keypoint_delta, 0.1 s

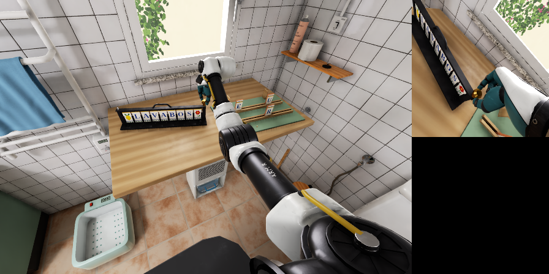R 1 442 682, 0 100 0, -59 0 81, 13, tips 14 27 125, 15 64 126, 7 45 69, -10 41 62, -22 41 56. Base. Camera 570, 1 72 70, 100 -2 0

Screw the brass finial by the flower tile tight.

R499500500503500495497500503t501497499i500504499m500500500r500500500l500500500 B500500500
